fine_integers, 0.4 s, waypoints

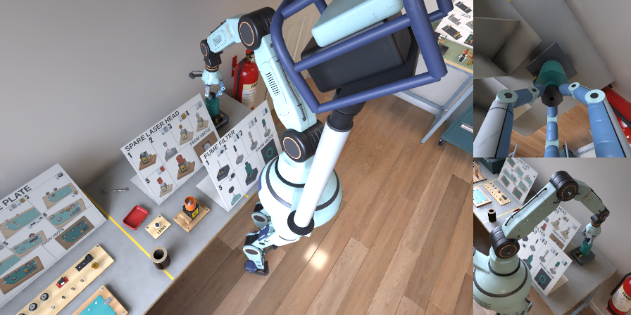R 437 -323 196, 0 0 -100, -8 -100 0, 26, tips 0 -21 146, 19 10 146, -18 11 146. Base. Camera 72 664 1121, 13 -58 -80, -95 -29 6
43706,-32259,19571,31372,-1232,13,2648,0,-2091,14588,1894,1044,14588,-1813,1095,14601,0,0,0

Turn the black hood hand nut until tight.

43668,-32221,19728,28128,-13959,-6,1232,0,-533,13857,-124,-8,13453,87,-257,13412,44,-15,3
